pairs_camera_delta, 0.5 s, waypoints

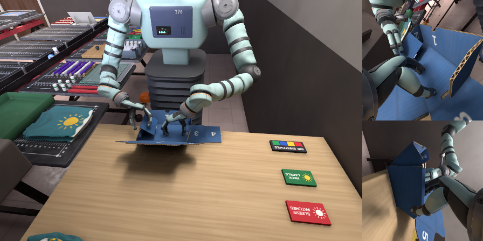R -156 21 760, 22 97 -9, 97 -23 -7, 40, tips 13 12 105, 19 63 106, 4 67 105. L -26 52 788, 0 85 53, 99 5 -9, 52, tips 13 -6 104, 18 -72 105, 3 -70 105. Base. Camera 562, -3 -76 -64

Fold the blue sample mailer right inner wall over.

R: position x=-13 y=-2 z=-1 rotation rx=+3.1 ry=-0.8 rz=+2.1 grip=-1 thumb thumb_x=+0 thumb_y=-1 thumb_z=+0 index index_x=+2 index_y=-3 index_z=+0 | L: position x=+1 y=+7 z=+5 rotation rx=+0.1 ry=+0.5 rz=-0.4 grip=-13 thumb thumb_x=+0 thumb_y=-11 thumb_z=+0 index index_x=+0 index_y=+8 index_z=+0 middle middle_x=+0 middle_y=+4 middle_z=+0 | base forward=+0 left=+0 turn_left=+0.0
